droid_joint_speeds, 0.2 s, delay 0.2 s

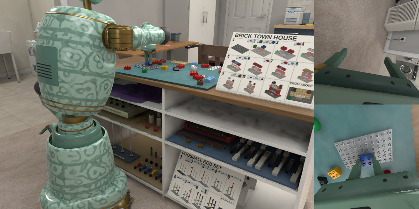R joints 104 4 -85 66 122 -114 -68, 608 0 826, 1 -1 -100, 22 98 -1, 30. L joints -15 0 3 63 114 81 17, 18 392 362, -43 63 -64, -5 70 72, 110. Torso joints 162. Base. Camera -659 -1045 1148, 74 57 -36, 61 -79 -1

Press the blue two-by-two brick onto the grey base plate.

[0.04, 0.03, -0.10, 0.07, 0.01, 0.12, -0.02, 1.00, 0.01, 0.00, 0.00, -0.01, 0.00, 0.00, 0.00, 0.00, 0.002, 0.000, 0.000, 0.00]
